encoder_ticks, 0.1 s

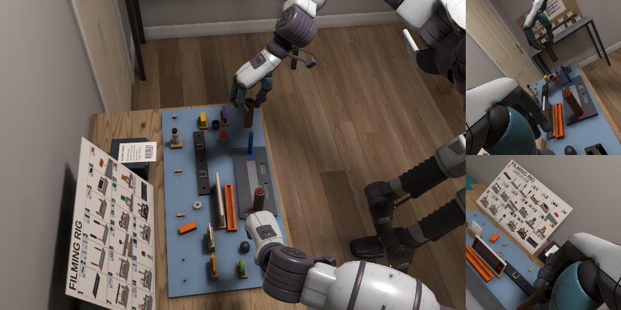R joints 146 53 -109 129 65 -64 70, 653 -115 243, 6 1 -100, 97 25 6, 21, tips 22 35 153, 33 75 154, 9 77 154. L joints 131 69 -104 101 135 -55 -62, 688 288 188, 5 -21 -98, -21 95 -22, 27, tips 22 -34 153, 34 -81 155, 9 -82 155. Torso joints 405. Base. Camera 828 760 1167, -9 -60 -79, -99 13 1
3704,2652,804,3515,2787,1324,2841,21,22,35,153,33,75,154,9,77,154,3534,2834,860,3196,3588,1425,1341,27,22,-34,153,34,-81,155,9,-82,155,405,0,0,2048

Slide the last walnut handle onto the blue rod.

3711,2642,798,3529,2786,1321,2863,6,22,47,150,33,71,153,9,71,152,3535,2835,861,3197,3587,1424,1343,27,22,-34,153,34,-81,155,9,-82,155,404,0,0,2048
